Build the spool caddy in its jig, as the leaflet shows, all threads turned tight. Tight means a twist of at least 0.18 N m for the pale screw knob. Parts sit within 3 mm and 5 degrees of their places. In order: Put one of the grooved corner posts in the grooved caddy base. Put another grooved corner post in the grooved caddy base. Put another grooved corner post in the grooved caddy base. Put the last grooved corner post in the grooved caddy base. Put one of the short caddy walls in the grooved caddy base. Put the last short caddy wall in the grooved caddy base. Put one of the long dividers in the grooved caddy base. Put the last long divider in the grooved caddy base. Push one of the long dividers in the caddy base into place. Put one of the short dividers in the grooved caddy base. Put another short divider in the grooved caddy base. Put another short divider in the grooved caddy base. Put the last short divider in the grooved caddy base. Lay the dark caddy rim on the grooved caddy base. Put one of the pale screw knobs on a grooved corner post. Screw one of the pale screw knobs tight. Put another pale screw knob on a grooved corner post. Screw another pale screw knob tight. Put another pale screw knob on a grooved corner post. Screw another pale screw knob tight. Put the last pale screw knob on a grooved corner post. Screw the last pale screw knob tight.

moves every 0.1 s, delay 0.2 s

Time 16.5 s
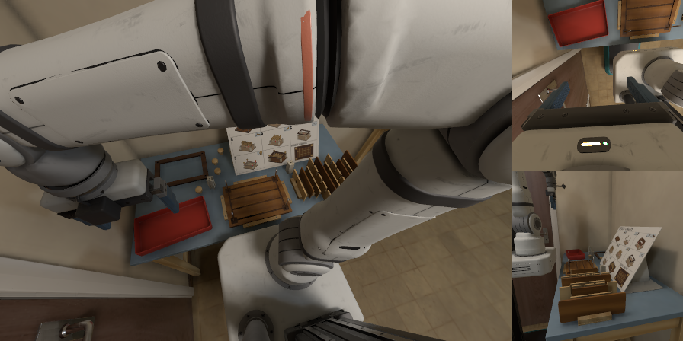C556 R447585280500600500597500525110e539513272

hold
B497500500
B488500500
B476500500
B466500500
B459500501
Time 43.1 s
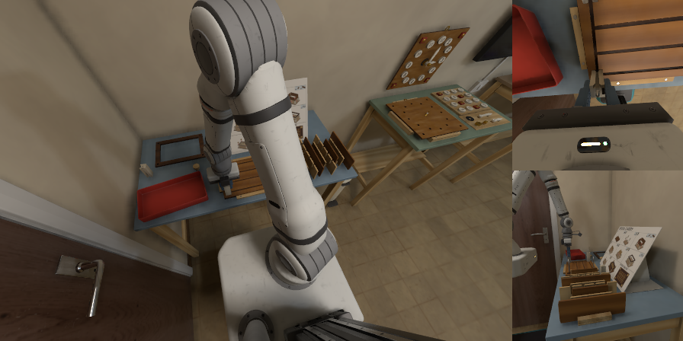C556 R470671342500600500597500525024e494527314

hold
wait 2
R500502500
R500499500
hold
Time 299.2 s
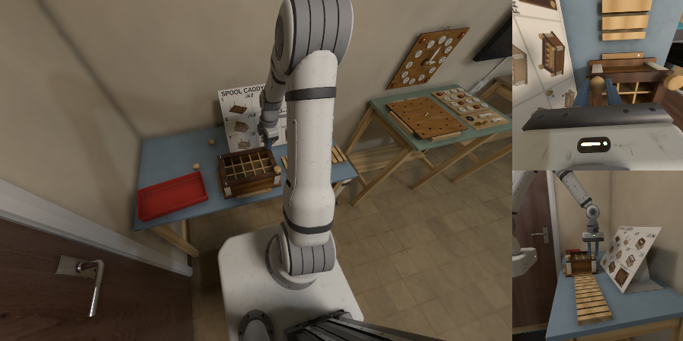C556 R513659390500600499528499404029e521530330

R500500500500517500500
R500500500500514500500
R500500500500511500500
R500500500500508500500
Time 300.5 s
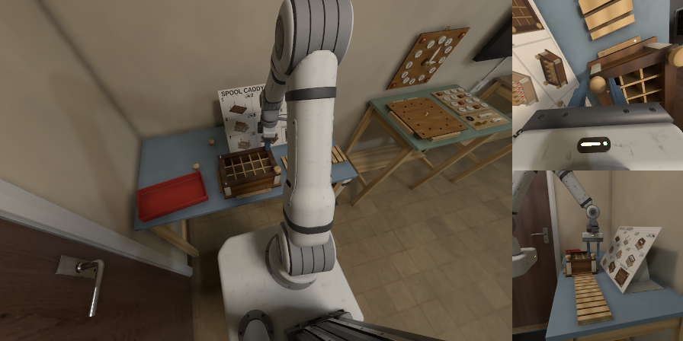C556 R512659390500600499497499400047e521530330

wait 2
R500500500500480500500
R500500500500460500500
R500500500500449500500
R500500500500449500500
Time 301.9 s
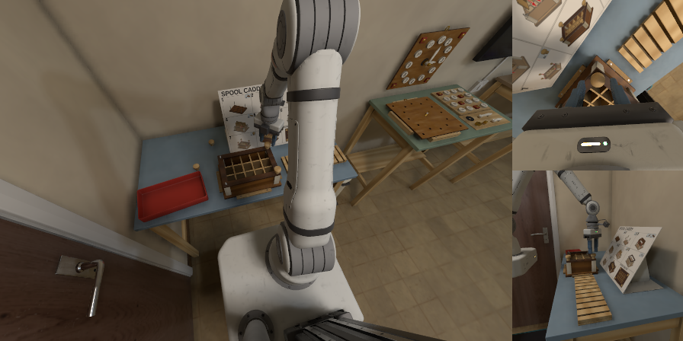C556 R512650390500600499587500451047e521527324

R466502494500488500500
R456507492500484500500
R447509491500481500500
R443509491500480500500
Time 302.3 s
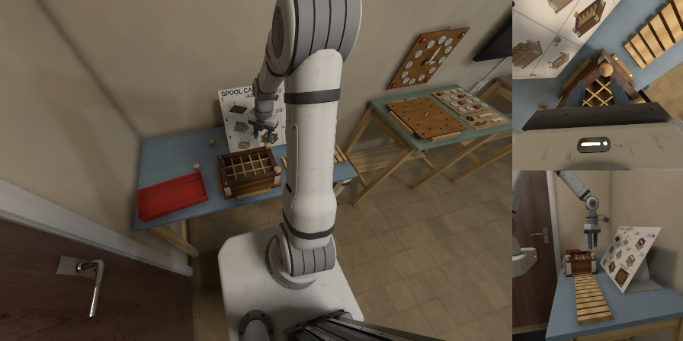C556 R502649388500600499592499462047e516527323

R442510490500480501500
R443510490500480501500
R443510490500480501500
R442510490500480500500
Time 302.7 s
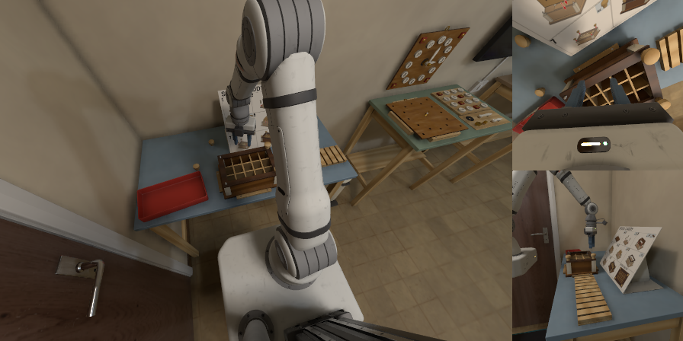C556 R480653384500600499599499489047e505530324

R442509490500480500500
R443509490500479501500
R444510490500480501500
R445510491500481501500
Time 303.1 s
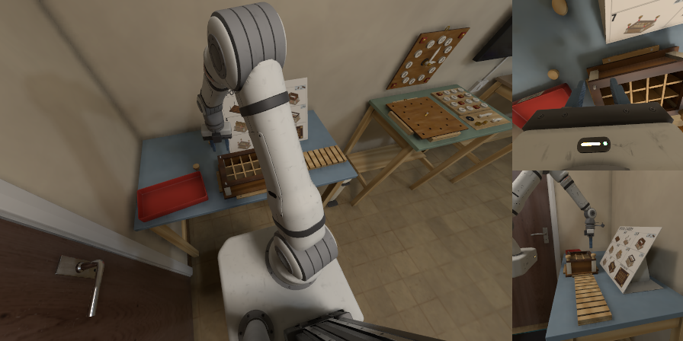C556 R457657381501600499598499517047e492535325

R451509492500483500500
R461510493500486500500
R474516495500490501500
R483523497500494501500
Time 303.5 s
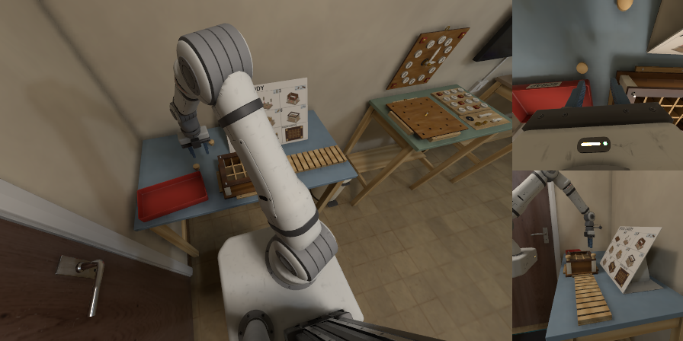C556 R434661377501600499590499544047e481541326

R492527499
R497525500
R500517500
R501509500
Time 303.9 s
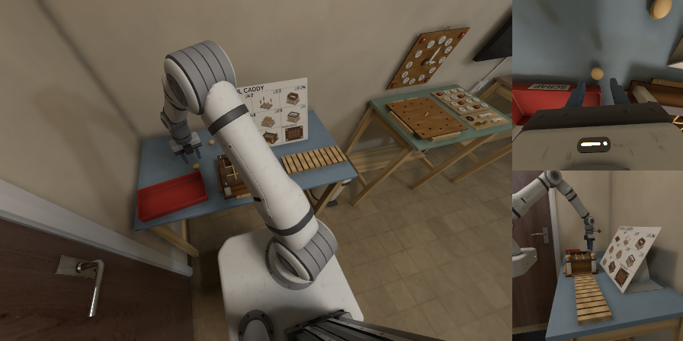C556 R429670376501600499587500549047e475548329

hold
hold
hold
hold
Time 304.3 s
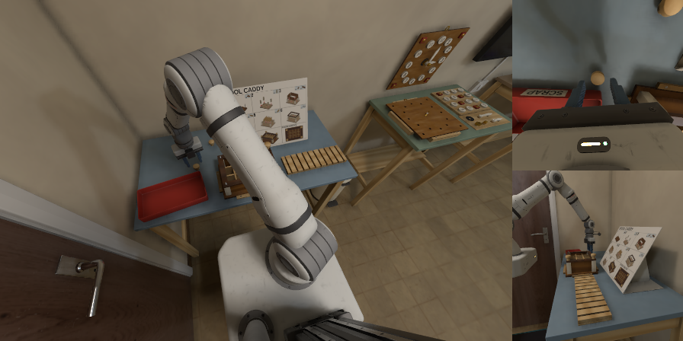C556 R430674376501600499587500549047e475549330

hold
R500505499500499500500
R500511499
R500516500
R500518500501500500500
R500516500
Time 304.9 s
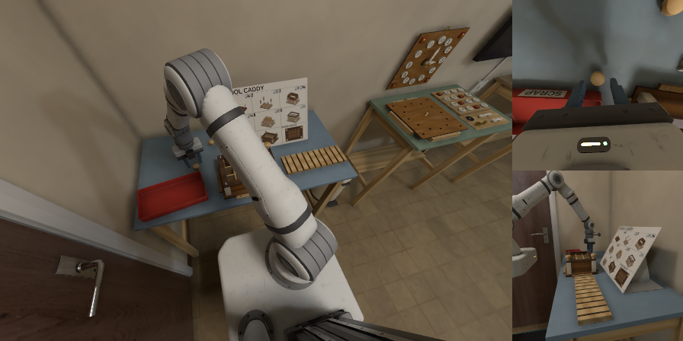C556 R430677376501600499587500549047e474551331

R500513499
R500507500
hold
hold
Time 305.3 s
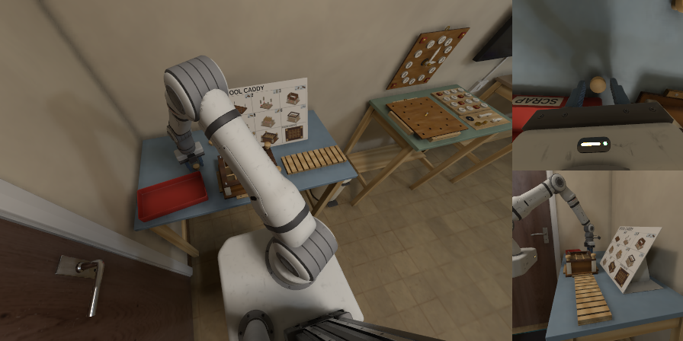C556 R430683376501600500587499549047e472554332

R500499500500500500460
R500499500500500500460
R500500500500500500460
R500500500500500500463
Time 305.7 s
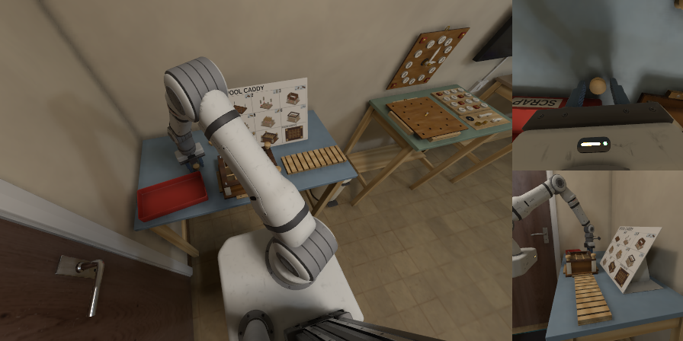C556 R430683376501600500587499549033e472554332

hold
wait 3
R500491500
R500481500
R502472499500499500500
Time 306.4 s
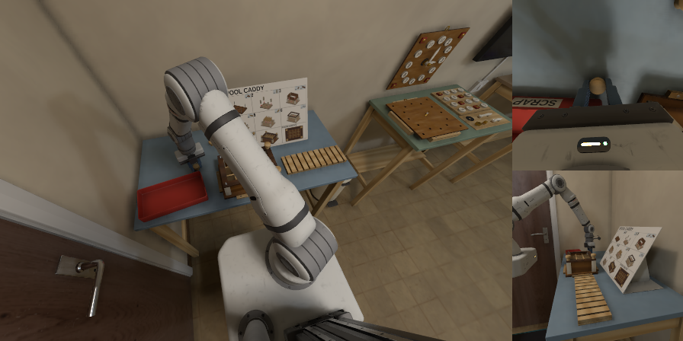C556 R430683376501600500587499549029e472553332

R504469496500498500500
R510472491500495500500
R518478485500491500500
R527482478499487500500
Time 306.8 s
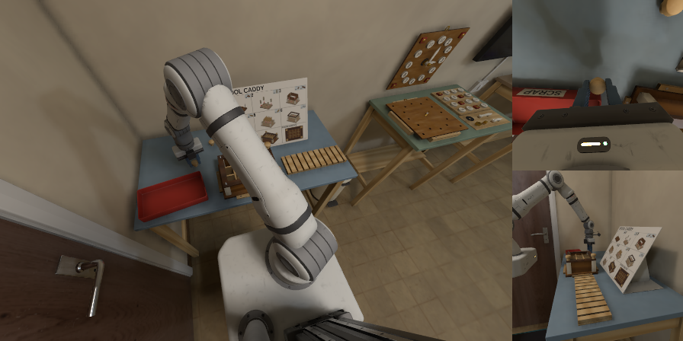C556 R431672375500600500586499551029e476545327

R534481473499484500500
R538480468500482499500
R540480466500481499500
R541481466499481500500
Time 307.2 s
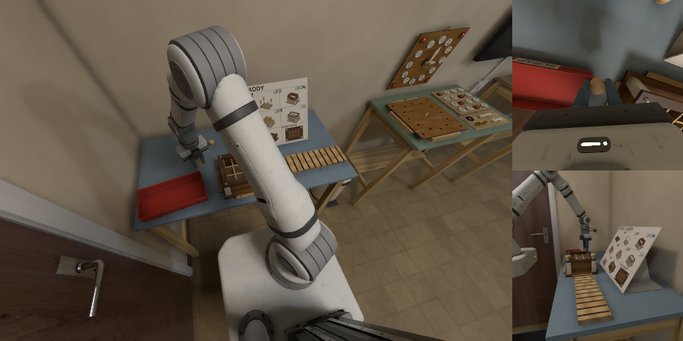C556 R444663364500600500572500569029e486534319

R541480467499481500500
R540480467499481500500
R537482469500482499500
R529486475500486499500
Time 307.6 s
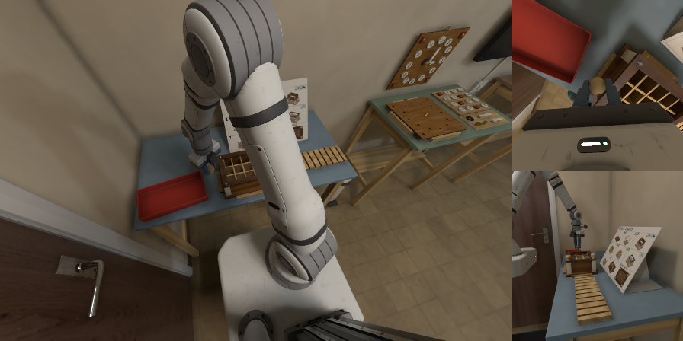C556 R458656352500600500554500584029e498523307

R521491483499490500500
R512500490499494500500
R506508496
R502509499
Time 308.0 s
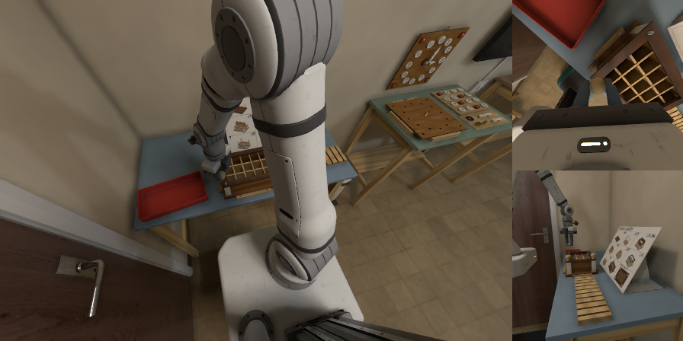C556 R469651343500600499538501593029e506519300

R500506500
R500503500
hold
hold
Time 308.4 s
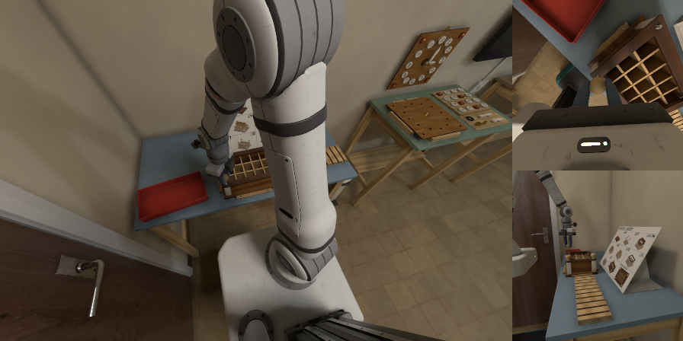C556 R470654342500600499537501593029e504519302

hold
hold
R500501500
R500503500
R500505500
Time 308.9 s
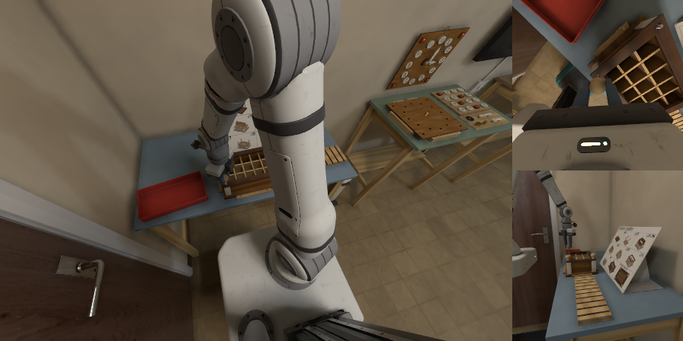C556 R470654342500600499537501593029e504520302

R499505500
R500506499
R500506499
R500506500
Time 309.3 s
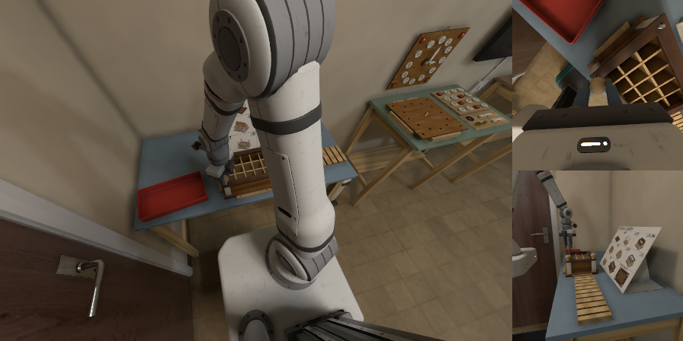C556 R470656342500600499537501593029e503520303

R500506500
R500506500
R500506500
R500504500
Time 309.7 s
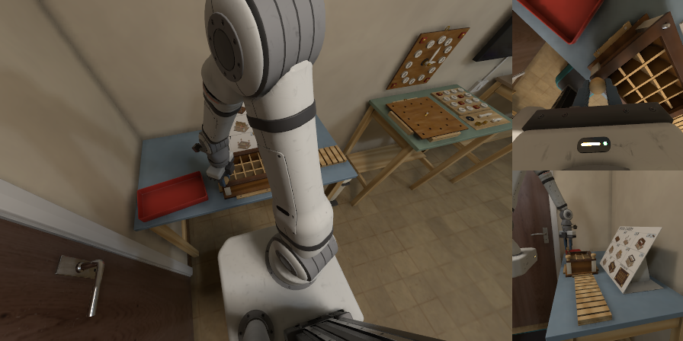C556 R470659342500600499537501593029e501521305

R500500500
hold
hold
hold
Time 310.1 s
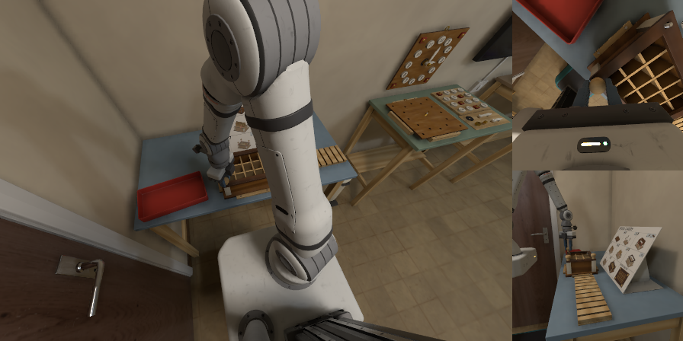C556 R470659342500600499537501593029e501521305

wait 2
R500500500500521500500
R500500500500542500500
R500500500500553500500
R500500500500553500500
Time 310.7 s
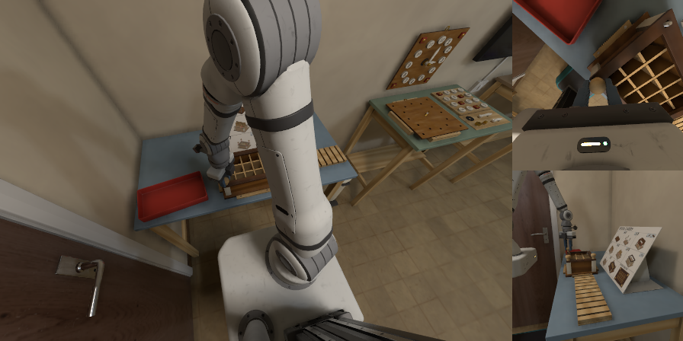C556 R470659342500600499561500579029e501521305

R500500500500554499500
R500500500500554499500
R500500500500554499500
R500500500500554499500
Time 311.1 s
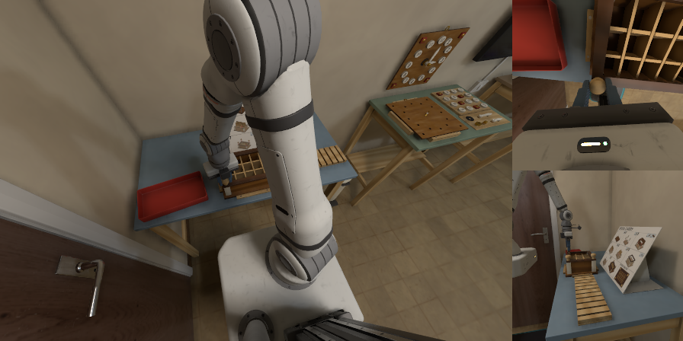C556 R470659342500600499597500526029e501521305

R500500500500554499500
R500500500500554499500
R500500500500555499500
R500500500500555499500
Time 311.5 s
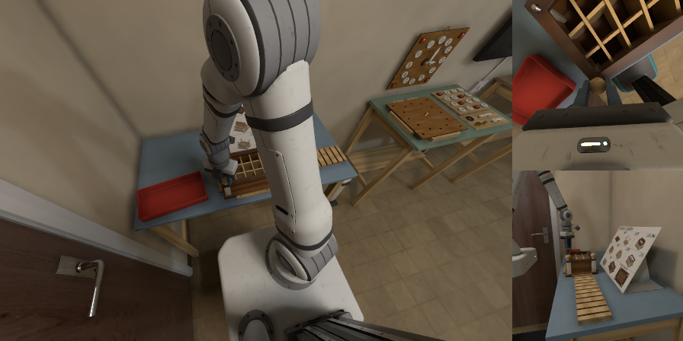C556 R470659342500600499588499453029e501522305

R501500500500554499500
R501499500500554499500
R501499500500554499500
R501499500500554500500
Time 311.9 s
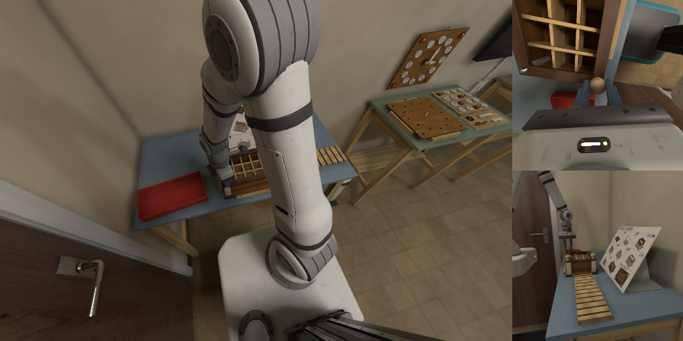C556 R470659342501600499532499405029e501522305

R501499500500555500500
R501499500500551500500
R500499500500533499500
R500499500500514499500
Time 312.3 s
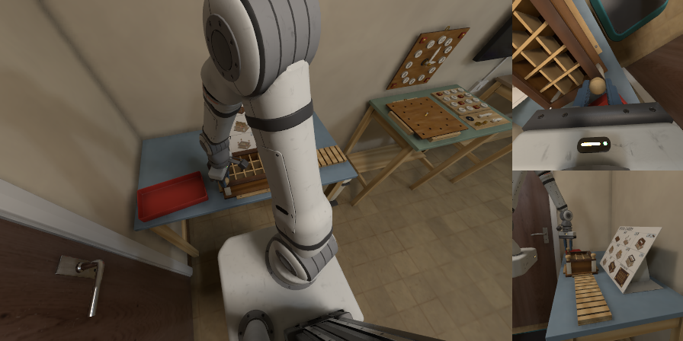C556 R470659342500600499458499409029e501522305

hold
hold
R500499500501498501510
R500499500501493501508
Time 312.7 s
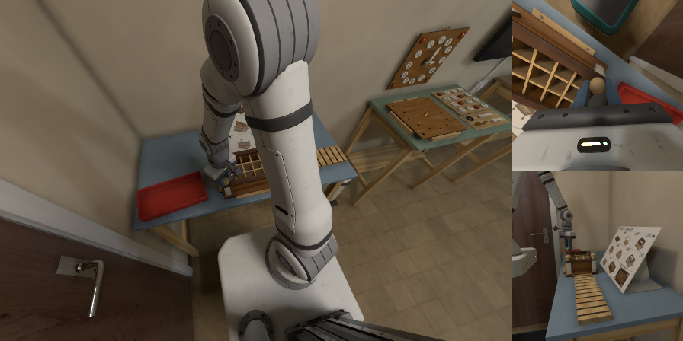C556 R470659342501600499440500420029e501522305

R500499500500475500500
R500500500500455500500
R500500500500444500500
R501500499500442500500
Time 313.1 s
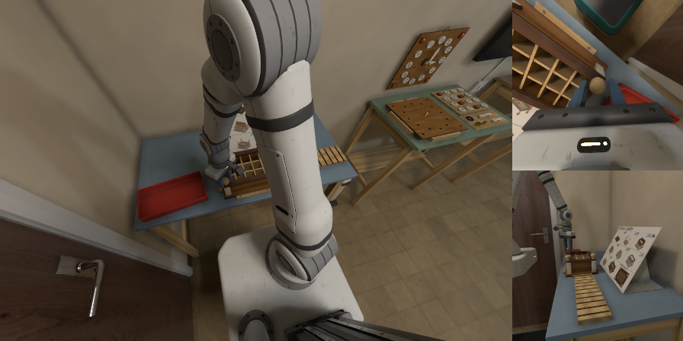C556 R470659342500600499469499405039e501521305

R500500499500441500500
R500500500500441500500
R500500500500441500500
R500500500500441500500
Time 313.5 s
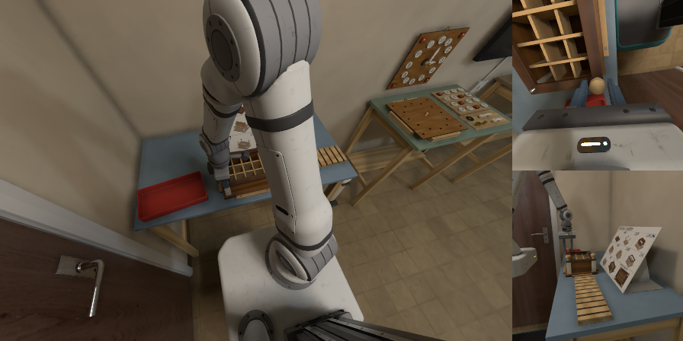C556 R470659342500600500539500408037e501521305

R500500500499441500500
R500500500499441500500
R500500500500442500500
R500500500500441501500
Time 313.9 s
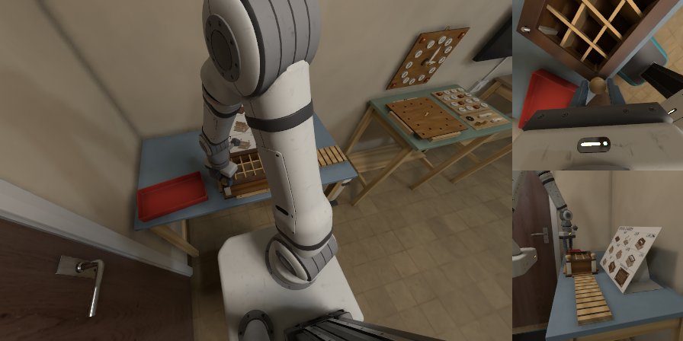C556 R470659342501600499594499466037e501522305

R500499500500441500500
R501500500500441500500
R500500500500441500500
R500500500500441500500
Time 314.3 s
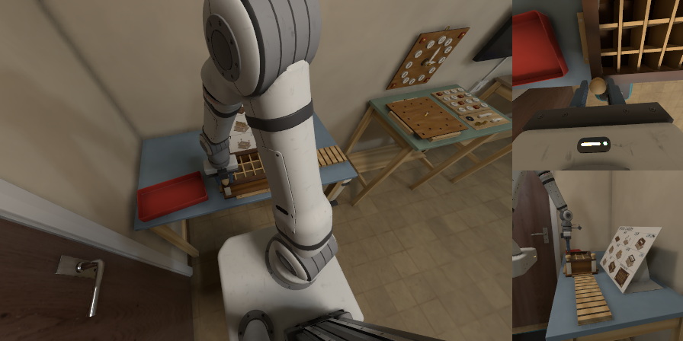C556 R470659342501600500589500546037e501521305

R500499500500442500500
R500500500500442500500
R500500500500441500500
R500500500500441500500
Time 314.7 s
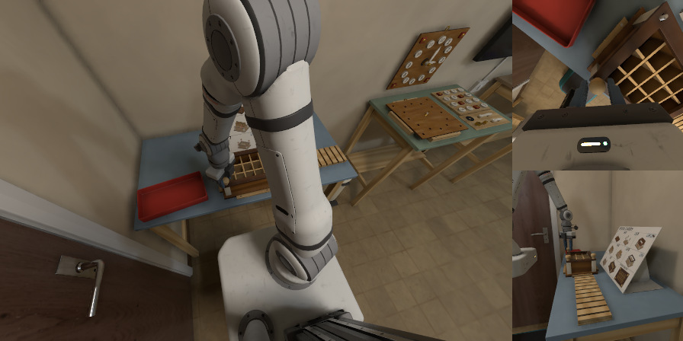C556 R470659342500600500518500598037e501521305

R500500500500441500500
R500500500500441500500
R500500500500441500500
R500499500500441500500
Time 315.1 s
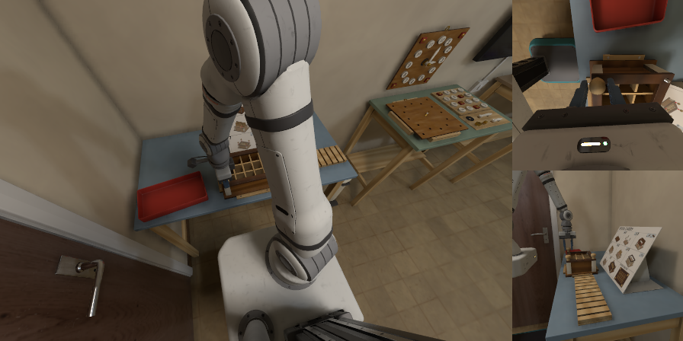C556 R470659342501600500440500580037e501521305

R500499499499441500500
R500500500499441500500
R500500500500442501500
R500500500500445501488
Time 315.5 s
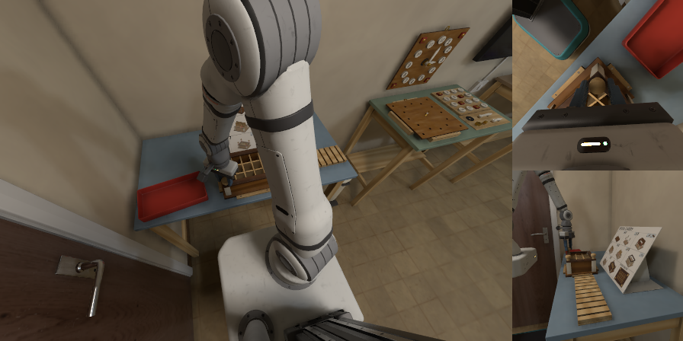C556 R470659342501600499401501510037e501522305

R501500500500462500500
R500500500500486500500
R500500500500518500500
R500500500500543500500
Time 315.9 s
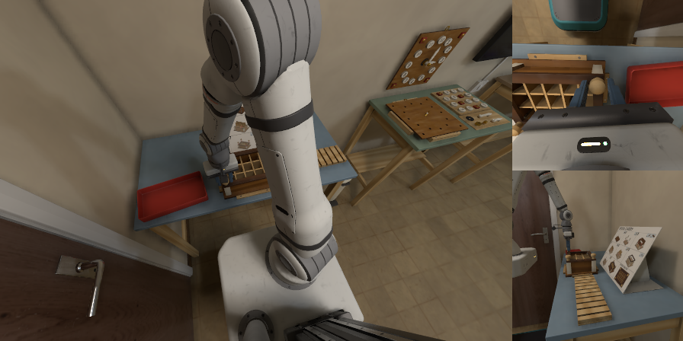C556 R470659342500600499409500459029e501521305

R500500500500557500500
R500499500500560500494
R500499500500560500500
R500499500500559500500
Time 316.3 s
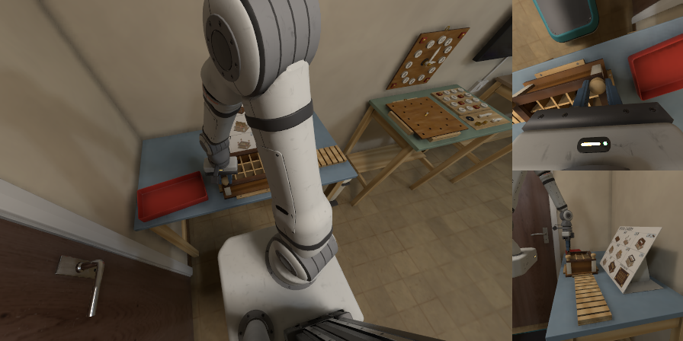C556 R470659342500600499403500526029e501521305

R500499500500559499500
R500499500500559499500
R500499500500560500500
R500499500500560500500
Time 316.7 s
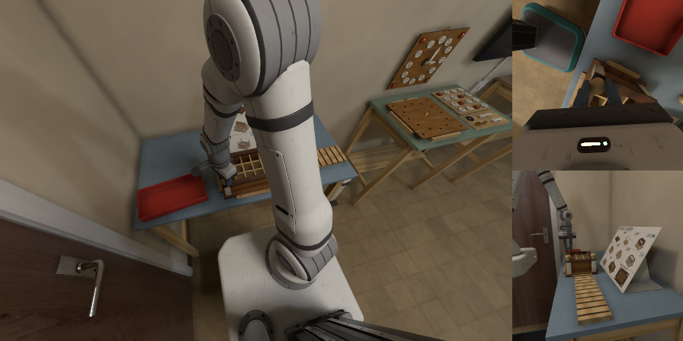C556 R470659342501600499453501588029e501522305

R500499500500560500500
R500499500500559499500
R500499500500559500500
R500499500500560500500
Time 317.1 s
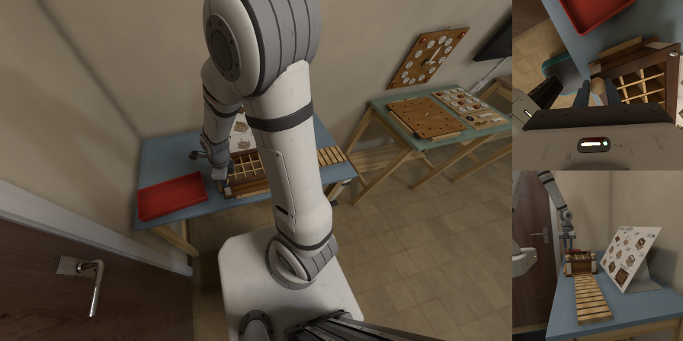C556 R470659342500600499524500597029e501522305

R500499500500560500500
R500499500500559500500
R500499500500559500500
R500499500500560499500
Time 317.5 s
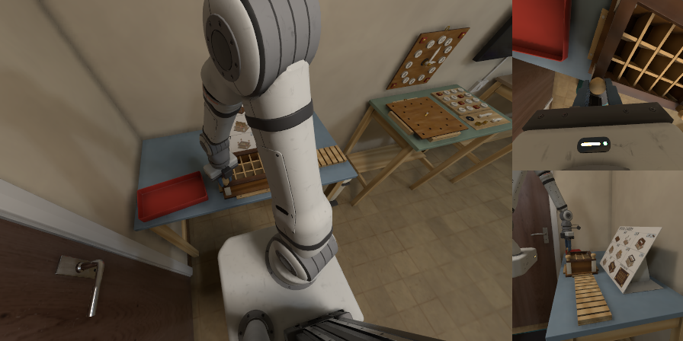C556 R470659342500600499592500539029e501521305

R500499500500560499500
R500499500500559500500
R500499500500559500500
R500499500500560500500
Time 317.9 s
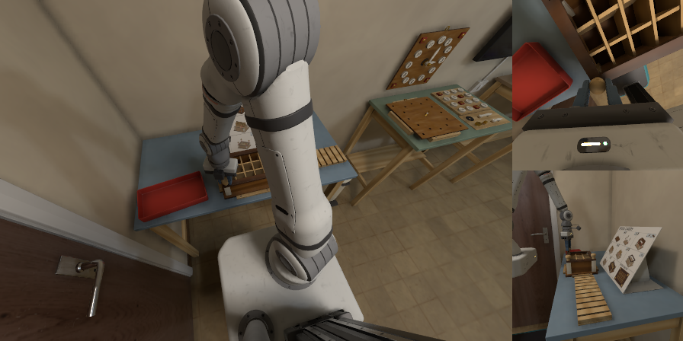C556 R470659342500600499591499458029e501522305

R500499500500560499500
R500499500500560499500
R500499500500559500500
R500499500501559500500
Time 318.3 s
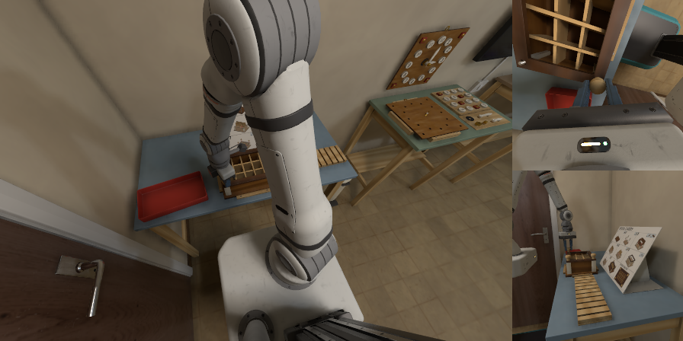C556 R470659342500600499540499408029e501522305

R500499500500559500500
R500499500500556499500
R500499500500537500500
hold
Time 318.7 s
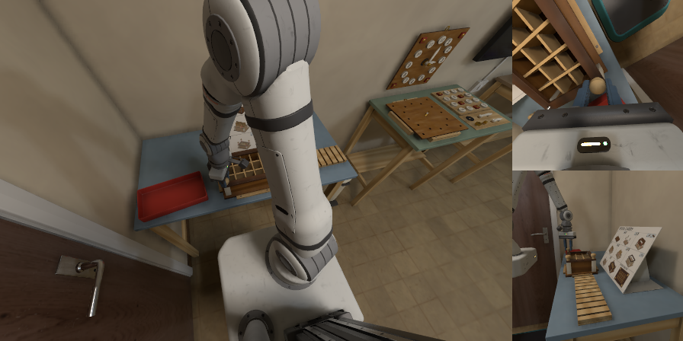C556 R470660342500600499452499412029e501522305

R500499500500503500500
hold
hold
hold
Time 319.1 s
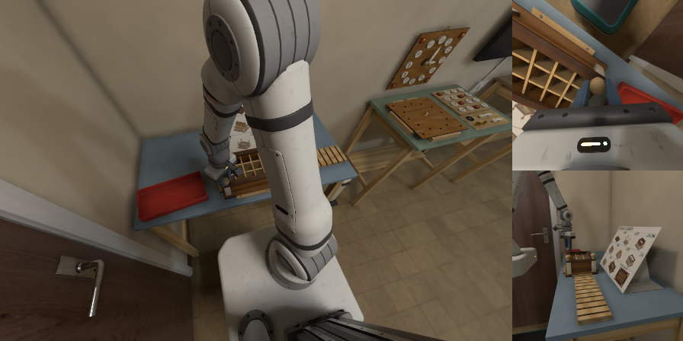C556 R470659342500600499440499420029e501522305

hold
hold
R500498500
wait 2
R500498500500498500510
R500498500500493500507
R500498500500475500500
R501500499500455500500
